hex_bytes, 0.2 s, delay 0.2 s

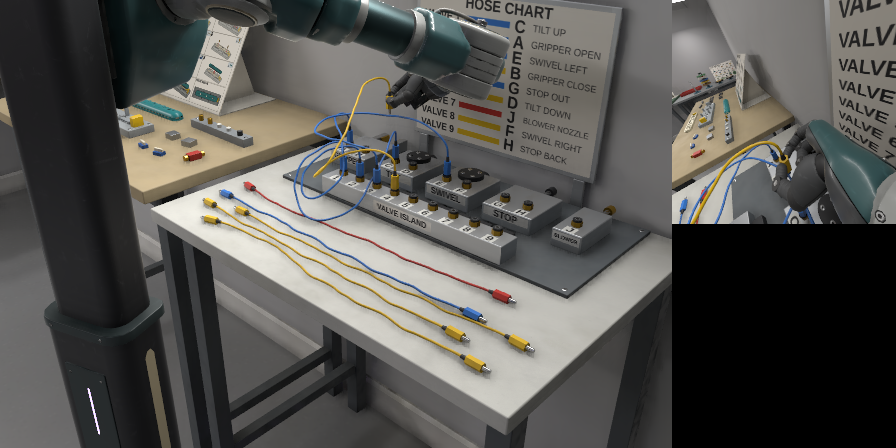R 93 438 1368, -79 61 0, 1 0 100, 2, tips 19 35 107, 18 58 108, 6 45 62, -10 43 55, -22 42 51. Base. Camera 600, -1 46 89, 100 2 0

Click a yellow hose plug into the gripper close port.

7578668A5800800800FFF80080C7F9800800800800800800800800800800800800800800800
